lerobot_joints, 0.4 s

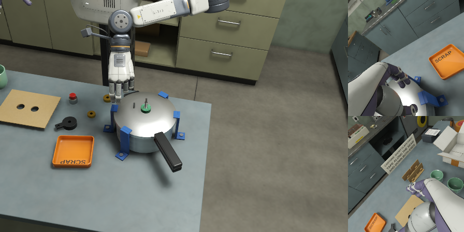R joints 108 57 -66 132 -105 99 -26, 483 -176 1155, 57 59 -58, 50 -80 -33, 96, tips 15 -12 123, 21 106 124, 4 106 125, -13 107 122, -28 104 102. L joints 118 41 -113 108 71 -73 84, 586 180 979, 0 0 -100, -97 -24 0, 42, tips 15 -18 125, 23 -75 125, 7 -75 125, -10 -40 66, -21 -40 60. Torso joints 600. Camera 1412 413 1777, -69 -3 -72, -14 99 9
{"right_j1.pos": 107.6, "right_j2.pos": 57.1, "right_j3.pos": -66.5, "right_j4.pos": 131.6, "right_j5.pos": -104.7, "right_j6.pos": 98.9, "right_j7.pos": -25.6, "right_grip.pos": 100, "right_thumb_x.pos": 14.9, "right_thumb_y.pos": -12.0, "right_thumb_z.pos": 123.1, "right_index_x.pos": 21.1, "right_index_y.pos": 105.6, "right_index_z.pos": 124.2, "right_middle_x.pos": 3.9, "right_middle_y.pos": 106.3, "right_middle_z.pos": 125.3, "right_ring_x.pos": -12.5, "right_ring_y.pos": 106.7, "right_ring_z.pos": 121.6, "right_little_x.pos": -28.1, "right_little_y.pos": 104.4, "right_little_z.pos": 102.2, "left_j1.pos": 118.3, "left_j2.pos": 41.4, "left_j3.pos": -113.2, "left_j4.pos": 108.1, "left_j5.pos": 71.4, "left_j6.pos": -73.2, "left_j7.pos": 83.8, "left_grip.pos": 44, "left_thumb_x.pos": 15.3, "left_thumb_y.pos": -18.1, "left_thumb_z.pos": 124.6, "left_index_x.pos": 23.3, "left_index_y.pos": -75.2, "left_index_z.pos": 125.1, "left_middle_x.pos": 6.6, "left_middle_y.pos": -75.2, "left_middle_z.pos": 125.3, "left_ring_x.pos": -9.7, "left_ring_y.pos": -40.1, "left_ring_z.pos": 65.8, "left_little_x.pos": -21.4, "left_little_y.pos": -39.6, "left_little_z.pos": 59.6, "t1.pos": 600.2}

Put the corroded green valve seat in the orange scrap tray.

{"right_j1.pos": 107.6, "right_j2.pos": 57.2, "right_j3.pos": -66.5, "right_j4.pos": 131.5, "right_j5.pos": -104.7, "right_j6.pos": 99.0, "right_j7.pos": -25.7, "right_grip.pos": 100, "right_thumb_x.pos": 14.9, "right_thumb_y.pos": -12.0, "right_thumb_z.pos": 123.1, "right_index_x.pos": 21.1, "right_index_y.pos": 105.6, "right_index_z.pos": 124.2, "right_middle_x.pos": 3.9, "right_middle_y.pos": 106.3, "right_middle_z.pos": 125.3, "right_ring_x.pos": -12.6, "right_ring_y.pos": 106.7, "right_ring_z.pos": 121.6, "right_little_x.pos": -28.1, "right_little_y.pos": 104.4, "right_little_z.pos": 102.2, "left_j1.pos": 121.1, "left_j2.pos": 57.0, "left_j3.pos": -113.4, "left_j4.pos": 108.9, "left_j5.pos": 75.7, "left_j6.pos": -65.7, "left_j7.pos": 58.5, "left_grip.pos": 43, "left_thumb_x.pos": 15.4, "left_thumb_y.pos": -18.1, "left_thumb_z.pos": 124.6, "left_index_x.pos": 23.3, "left_index_y.pos": -74.6, "left_index_z.pos": 125.0, "left_middle_x.pos": 6.6, "left_middle_y.pos": -75.4, "left_middle_z.pos": 125.4, "left_ring_x.pos": -9.8, "left_ring_y.pos": -40.8, "left_ring_z.pos": 64.9, "left_little_x.pos": -20.9, "left_little_y.pos": -39.1, "left_little_z.pos": 59.3, "t1.pos": 599.5}
